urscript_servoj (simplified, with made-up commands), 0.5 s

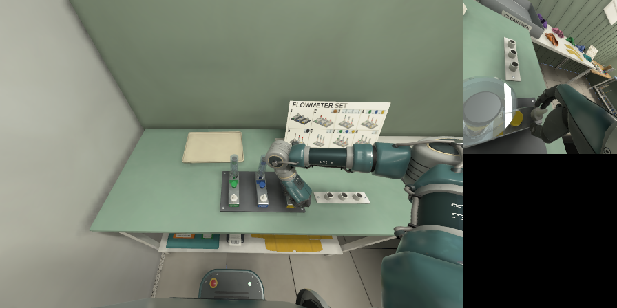R joints 86 47 -113 111 -94 103 14, 386 -234 911, 0 0 -100, -61 -79 0, 34, tips 15 22 124, 24 71 125, 6 71 125, -10 41 66, -22 39 59. Torso joints 759. Base. Camera 131 -2 1476, 64 1 -77, 2 -100 0
servoj([1.5024, 0.8255, -1.9678, 1.9415, -1.6328, 1.8006, 0.2442])
rq_move(165)
set_thumb([0.015, 0.022, 0.124])
set_index([0.024, 0.071, 0.125])
set_middle([0.006, 0.071, 0.125])
set_ring([-0.010, 0.041, 0.066])
set_little([-0.022, 0.039, 0.059])
set_torso([0.759])
set_base([0.000, 0.000, 0.0000])

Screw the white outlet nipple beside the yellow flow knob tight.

servoj([1.6112, 0.8989, -2.2149, 2.2878, -2.2802, 1.6847, -0.4498])
rq_move(187)
set_thumb([0.015, 0.026, 0.124])
set_index([0.024, 0.066, 0.125])
set_middle([0.006, 0.066, 0.125])
set_torso([0.760])
set_base([0.000, 0.000, 0.0005])
